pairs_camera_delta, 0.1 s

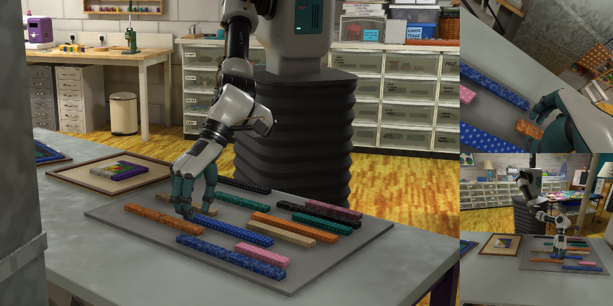R -66 112 1154, -2 97 26, -72 17 -68, 26, tips 15 26 124, 24 67 125, 6 67 125, -10 40 66, -22 39 60. Base. Camera 1316, 0 -96 -27

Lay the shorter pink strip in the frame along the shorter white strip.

position x=+0 y=+0 z=+0 grip=+1 thumb thumb_x=-1 thumb_y=+0 thumb_z=+0 index index_x=+0 index_y=-1 index_z=+0 middle middle_x=+0 middle_y=-1 middle_z=+0 ring ring_x=+0 ring_y=+0 ring_z=+0 little little_x=+0 little_y=+0 little_z=+0 | base forward=+37 left=+6 turn_left=+2.0
